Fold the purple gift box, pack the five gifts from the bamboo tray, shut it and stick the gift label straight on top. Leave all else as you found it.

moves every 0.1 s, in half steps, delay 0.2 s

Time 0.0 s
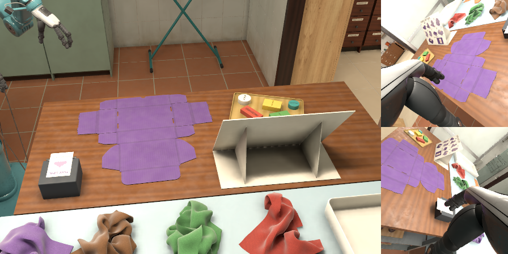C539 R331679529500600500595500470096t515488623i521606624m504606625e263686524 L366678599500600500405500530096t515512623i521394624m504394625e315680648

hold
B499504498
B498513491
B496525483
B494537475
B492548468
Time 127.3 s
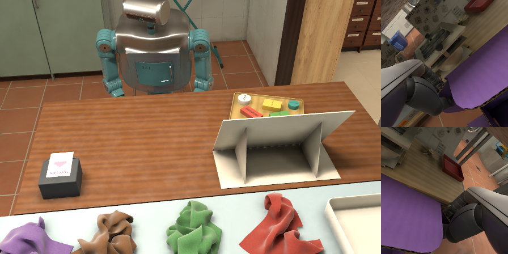C539 R411900659500600500471500404000t516538624i522549625m506550625e376811727 L480900659500600500491500600000t515461623i521450625m503449625e506810736

B502467524
B501478516
Lt503471486m502511494
hold
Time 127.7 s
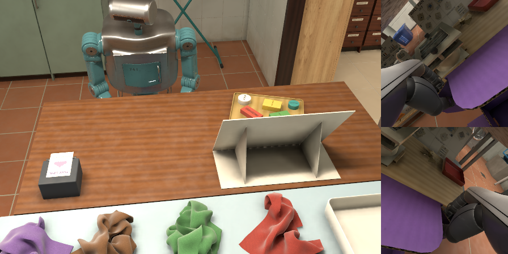C539 R403900654500600500479500402000t516538624i522549625m506550625e364811720 L472900660500600500482500598000t515461623i521450625m503449625e493810739

hold
hold
hold
hold
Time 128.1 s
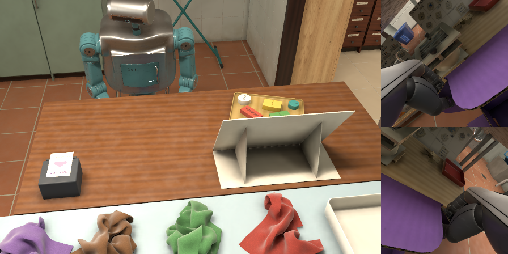C539 R402900654500600500480500402000t516538624i522549625m506550625e364811720 L471900661500600500482500598000t514461624i521450625m503449625e493810739

R501494498 L501494498e495496502
R501484498e500488500 L501486498e485488506
R499474497e501478503 L499474497e480478507
R498466499498500499500e501468503 L499466497498500499500e480468507
R501458498e501460503 L501456498e482460508
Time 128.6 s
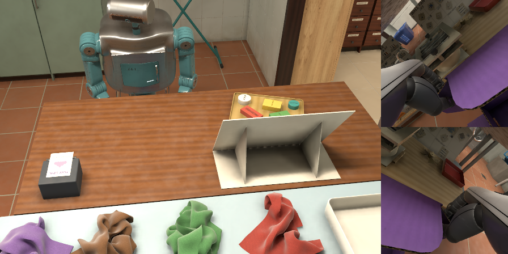C539 R402898653500600500480500402000t516538624i522549625m506550625e364809721 L471898660500600500482500598000t514461624i521450625m503449625e490808740

R501448498e500456504 L500448500e484456512
R500444500e498456508 L500444500e489456512
R500446500t506530485i497481490e498458508 L500448500e490458510
R500454500e502458505 L500454500e489460508
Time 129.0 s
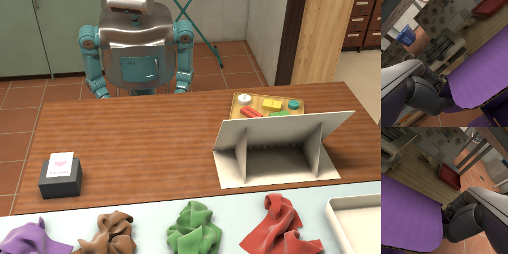C539 R402888653500600499480499402000t516538624i522549625m506550625e363800722 L471888660500600499482501598000t514461624i521450625m503449625e487799742

R500460500e504460502 L500460500e489460503
R500460500e502458501 L500458500e492460502
R500456500e501458503 L500456500e493458505
R500458500e503458504 L500458500e492458502
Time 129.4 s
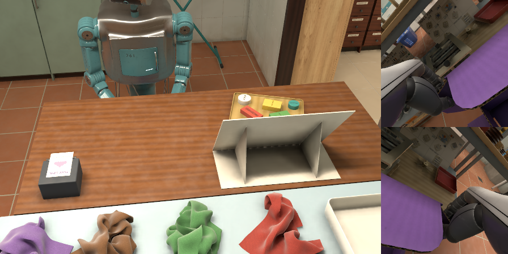C539 R402878653500600499480499402000t517538624i521549625m506550625e364791723 L471878659500600499482501598000t514461624i521450625m503449625e485791744

R499460502e504458502 L500460500e492458502
R500458500e504458502 L500458500e492458502
R500458500e504458502 L500460500e492458502
R500458500e501458503 L500458500e494458503
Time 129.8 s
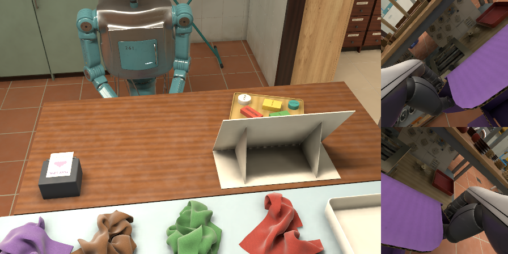C539 R402869653500600499480499402000t517538624i521549625m506550625e364783723 L471869660500600499482501598000t514461624i521450625m503449625e483782744

R500458500e502458501 L500458500e495458502
R499458502e502456501 L499458502e492458502
R499458502e504456502 L500458500e492456502
R500458500e504456502 L502460501e493456501
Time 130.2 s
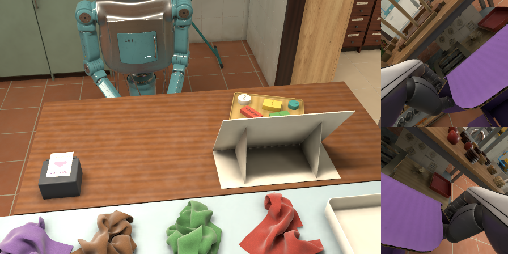C539 R402861653500600499480499402000t517538624i521549625m506550625e365774724 L471860660500600499482501598000t514461624i521450625m503449625e482773744

R500458500e504456502 L501458503e493456501
R500458500e504456500 L499458502e492456502
R499460502e504456500 L499460502e491456500
R501460503e504456500 L500460500e491456500
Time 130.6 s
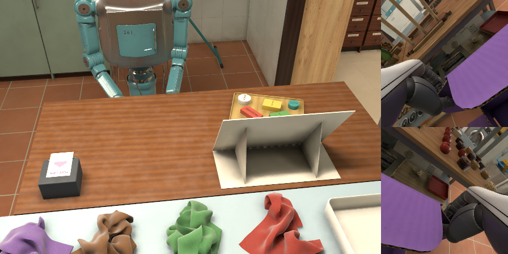C539 R402852653500600499480499402000t517538624i521549625m506550625e366764724 L471852660500600499482501598000t514461624i521450625m503449625e480764745

R501460503502500501500e504456500 L500460500502500501500e491456500
R499464502e505456498 L499464502e489456496
R500472500e510456494 L499474502e487456491
R500484500e507470495 L501484503e488470493
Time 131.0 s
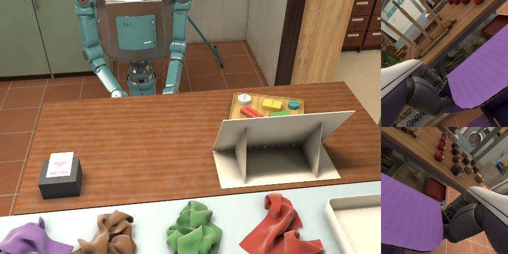C539 R402843653499600500480500402000t517538624i521549625m506550625e366755724 L471843660500600499482501598000t514461624i521450625m503449625e478755744

R502494501 Le492488498
hold
R500498500i498482491m499488493
hold
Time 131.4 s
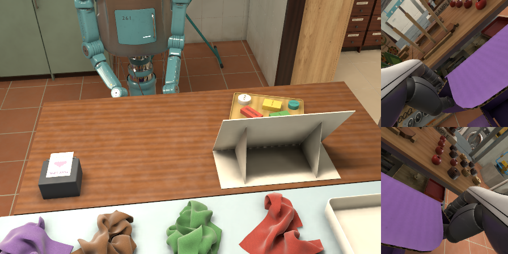C539 R402841653499600500480500402000t517538624i521549625m506550625e368751723 L471841661499600500482500598000t514461624i521450625m503449625e476751743

Rm500490495
Ri498481491m502496498
Li498521489m502511494
Rm501492495e486498488
